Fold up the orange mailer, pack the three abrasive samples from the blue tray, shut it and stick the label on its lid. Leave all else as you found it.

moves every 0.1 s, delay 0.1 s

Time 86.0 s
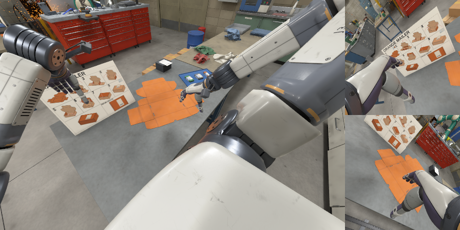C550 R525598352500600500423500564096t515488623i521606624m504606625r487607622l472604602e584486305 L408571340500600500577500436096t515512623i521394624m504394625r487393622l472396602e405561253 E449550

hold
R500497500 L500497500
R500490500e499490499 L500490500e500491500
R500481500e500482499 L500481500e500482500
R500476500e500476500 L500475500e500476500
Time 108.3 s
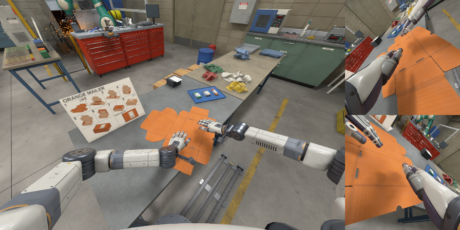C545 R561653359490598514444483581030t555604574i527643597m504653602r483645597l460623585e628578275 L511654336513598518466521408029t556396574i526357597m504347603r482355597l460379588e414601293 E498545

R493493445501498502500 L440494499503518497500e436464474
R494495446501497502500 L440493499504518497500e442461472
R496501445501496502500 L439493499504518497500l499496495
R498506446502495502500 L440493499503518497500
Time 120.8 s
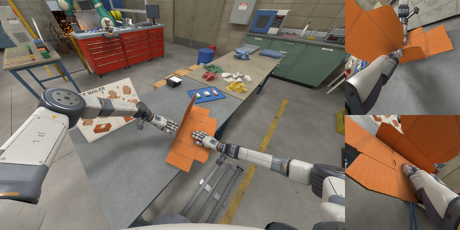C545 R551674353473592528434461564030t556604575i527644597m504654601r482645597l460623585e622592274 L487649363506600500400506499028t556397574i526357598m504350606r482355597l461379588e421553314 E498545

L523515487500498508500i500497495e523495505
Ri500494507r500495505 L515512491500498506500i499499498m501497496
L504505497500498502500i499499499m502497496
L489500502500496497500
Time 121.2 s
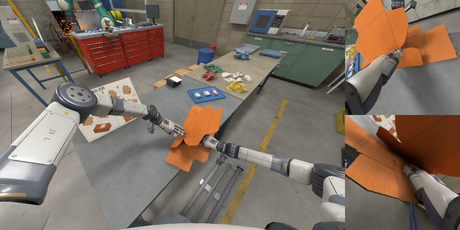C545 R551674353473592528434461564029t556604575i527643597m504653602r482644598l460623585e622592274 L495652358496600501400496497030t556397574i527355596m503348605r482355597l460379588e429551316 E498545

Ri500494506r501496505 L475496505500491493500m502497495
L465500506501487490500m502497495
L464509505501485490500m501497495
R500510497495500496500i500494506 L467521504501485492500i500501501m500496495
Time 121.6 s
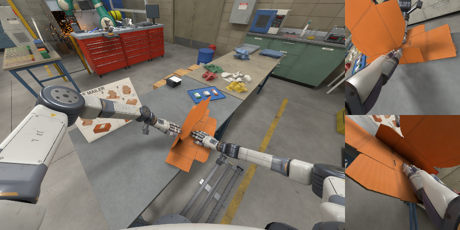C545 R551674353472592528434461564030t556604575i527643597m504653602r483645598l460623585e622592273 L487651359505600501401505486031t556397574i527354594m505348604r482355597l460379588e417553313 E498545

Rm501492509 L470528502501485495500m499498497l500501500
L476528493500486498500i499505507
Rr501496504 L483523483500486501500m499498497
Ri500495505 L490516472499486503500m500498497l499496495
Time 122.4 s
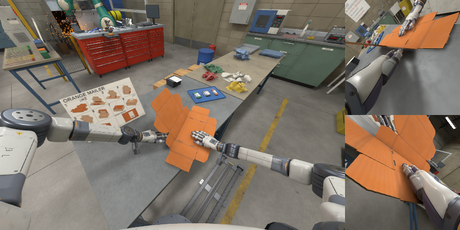C545 R551674353472592528434461564030t556604575i527643597m505654602r483645598l460623585e622592274 L472662347513599507415515449029t556397574i526357597m505349605r482355597l460380589e395561301 E498545

hold
Rm501492508 L500501500
Rm501492508
Ri500495506m501491509 L501501501499500500500m500498497
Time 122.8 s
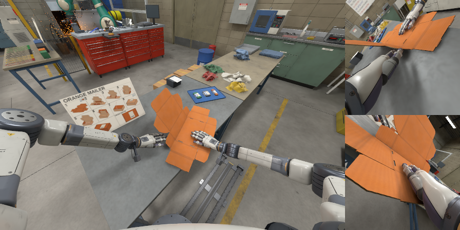C545 R551674353473592527434461564030t556604575i527643597m505653601r482644598l460623585e622591274 L471662341511599509419514443030t556397574i527357597m505346602r482355597l460380588e393560299 E498545

Rm501491509
hold
L503503499500499500500m500498497
Rm501491510 L509507495500498500500m500498497
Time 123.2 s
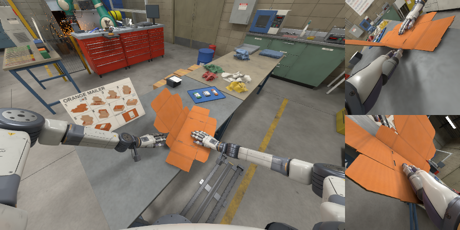C545 R551674353472592527434461564030t556604575i527643597m505653601r482645597l460623585e622591274 L471662341511599508419514442029t556397574i527357597m505347603r482355597l460379588e393560300 E498545

Ri499495505 L514507491m500498497
L516502489500499500500m500498497
L517496488
Rm501491509 L518492487m500496496
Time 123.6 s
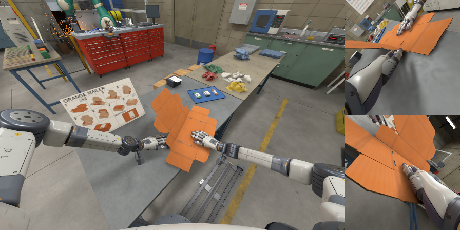C545 R551674353472592527434461564030t556604575i527643597m505654602r482645597l460623585e622591274 L476663338511599509421514441029t556397574i527357597m505348604r482355597l460379588e395561301 E498545

L519491488500499500500i501499499
L519491490500497500500m500497497
Rr500496505 L521492490500496500500i502498498m500501500
L521493492500494500500i501499498m501499499e510503506
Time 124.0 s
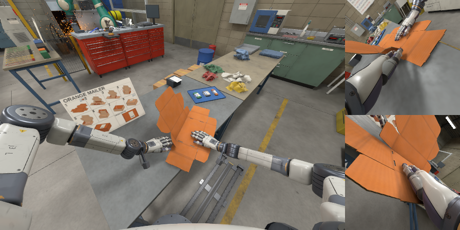C545 R551674353472592528434461564030t556604575i527643597m504654602r482644598l460623585e622591274 L483660332511599509422514439030t556397574i526357598m504346602r482355597l460379588e399560303 E498545

Rr500497504 L523494495500493500500m501499498e510509505
L523495499500491500500i500500499m502498497e512513505
Rm501491509 L524496502500490500500i500500501m502498497e517511508
Rr500498503 L524498505500489500500i500500501m502497496e521511509
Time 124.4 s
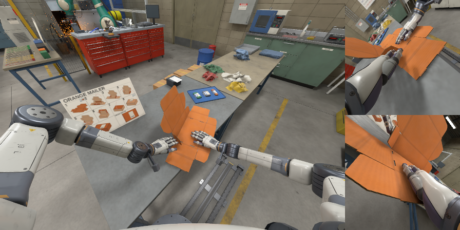C545 R551674353473592528434461564030t556604575i527643597m504654602r482645598l460623585e623592274 L491657330510599510429514431029t556397574i527356596m503348604r482355597l460379588e403562306 E498545

Ri500496505m501490509 L524500507500489500500
L523501510500488501500m501497496
L522503511499488501500
Ri500496504m501489511 L521504512500489500500i500500499m499500500r500500501
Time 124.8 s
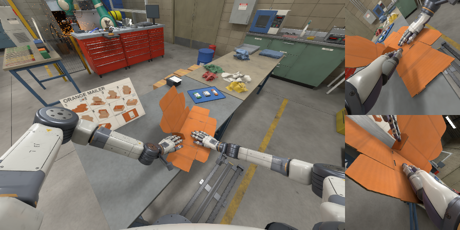C545 R551674353473592527434461564030t556604575i527644597m504654601r482645597l460623585e622592274 L500656332508599511440514421030t556397574i527357598m505346601r482356598l460379588e412567309 E498545

Ri500497504 L519506514500490500500m499501502l500501500e524511506
Ri500496504r500497503 L517508516500492500500i499500500r500499500e523507506
L513507514500495500500i500501500r500499499
Ri500494506m501489512 L507504508i500497496r501501501l499496495
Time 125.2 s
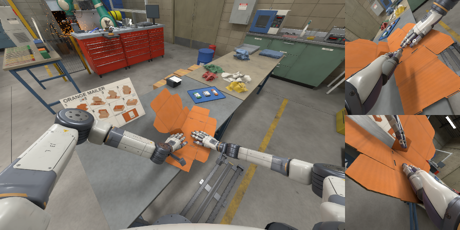C545 R551674353473592527434461564030t556604575i527644596m504654601r482646597l460623585e622591274 L508658337507599512452514413029t556397574i527360601m504346601r482355598l461381590e421571312 E498545

Ri500495505r500497502 L497500497r500500499
Rr500496503 L486496484500499500500r500503503
L476495476r499498496
Rr500495504 L472497476499501500500r499496494e472496491
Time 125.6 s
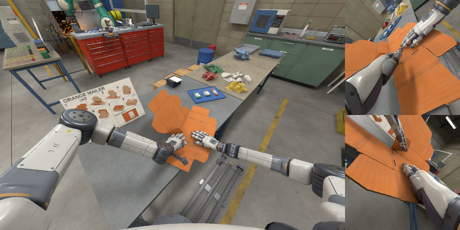C545 R551674353472592527434461564030t556604575i527643597m504654602r482645597l460623585e622591274 L507658336506599513454514412029t556397574i526360601m504346602r483358601l460380589e421572311 E498545

Rr500496504 L471499481499503500500r499495494e472492491
Rm501490510 L474497487499504501500
L483488488498504501500r500501500
Rr501496505 L497474486497503502500
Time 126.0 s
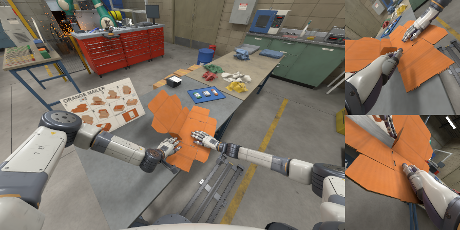C545 R551674353472592527434461564030t556604575i527643597m504654602r482644597l460623585e622591274 L497657327507599512452514414029t556397574i526359601m504346602r483357600l460380588e410569308 E498545

Rm501489510r500497504 L508462484496503502500e503469507
L514457485496502502500r500495494e510465510
Rr501496505 L517457496496502503500e514461511
Rm500489511 L520462510496502503500e518463510
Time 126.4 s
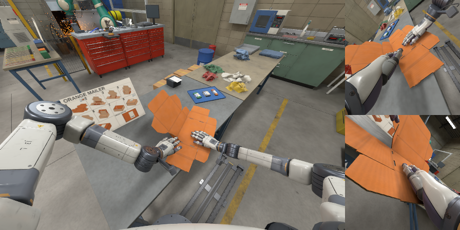C545 R551674353472592528434461564030t556604575i527643597m504653602r482644597l460623585e622592274 L497643321505600508448510415029t556397574i526359601m504346602r483361604l460379588e409559309 E498545

Rr501497504 L524465525496502502500r499496495e522461509
L525467534496501502500i500501500l500498497e522465507
L526469537496501502500i500497496e525467506
Rr500497503 L526468539497501502500e525468504
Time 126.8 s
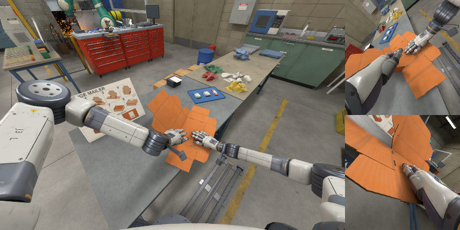C545 R551674353473592528434461564030t556604575i527643597m504653602r483645598l460623585e622592274 L506629328502600503446504416028t556397574i526360601m504346602r483358601l460379588e417545313 E498545

Ri499496505 L520476531498500501500i501495494e519475502
L511488517
hold
Li500501500
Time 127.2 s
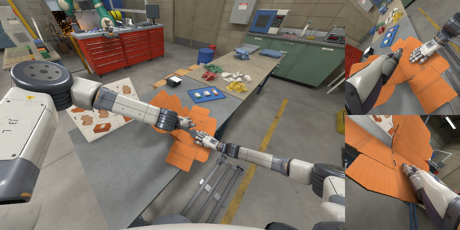C545 R551673353472592528434461564030t556604575i527644597m504654602r482645597l460623585e622591274 L513619338500600500446500416029t556397574i526359600m504346602r482358601l461380588e425535314 E498545

Ri500496504
L500501502i500497496
Rm501489512 L500501502
Lt503501501i500496496m500501501r500499498
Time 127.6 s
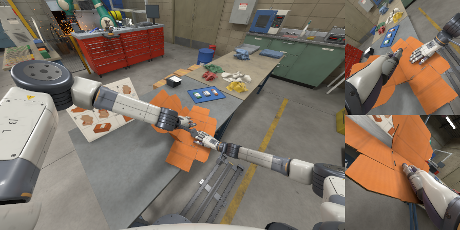C545 R551673353472592528434461564030t556604575i526643597m504653602r482645597l460623585e623591274 L514619339500600500446500416027t556397574i526362603m504346602r482358601l461380588e425535314 E498545

Lt518518511i499506505m500506506l500501500
Rm501487512 Lt521547530i497519516m500519515r501505504l501501501
Rm501486513 Lt501575544i495529521m500534520r503519514l505505506
Rm501487512 Lt458591541i496528517m500534515r504527516l508509508
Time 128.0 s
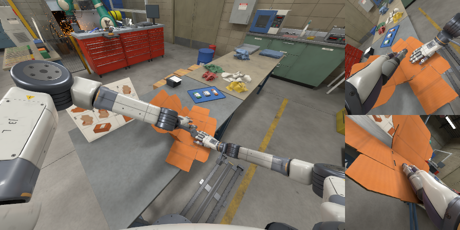C545 R551673353472592528434461564030t556604575i527643597m504654602r482645597l460623585e622591274 L513619339500600500446500416037t572412585i525366607m504353609r483361604l461382591e425535314 E498545

Rm501489511 Lt445573523m500528508r503522511l509512509
Rr501498503 Lt457544505m500515503l506509507
Lt477520497r501505501l503506504
Lr501505501
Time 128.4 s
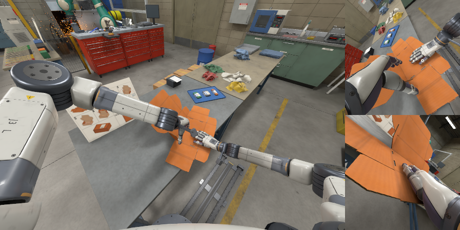C545 R551673353472592528434461564030t556604575i527643597m504654602r482645597l460623585e622591274 L513619339500600500446500416096t527504625i521393624m504391625r487388621l471393600e425535314 E498545

Rr500498502 Lt493504499
Rr500499502 Ll501501501
Rm501488511 Ll501500500
hold
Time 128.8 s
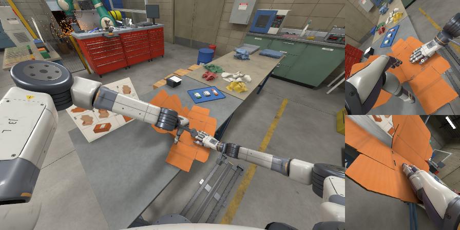C545 R551673353472592528434461564030t556604575i527643597m504654602r482645597l460623585e622591274 L513619339500600500446500416096t516513623i521394624m504393625r488393622l471396602e425535314 E498545

R501507497i500496505r501497504 L505502511
R501501498r501496504 L515504529
R501495499r501495505 L524506546
R502491499496501497500m501488511r501495504 L527507553501500499500e533508507
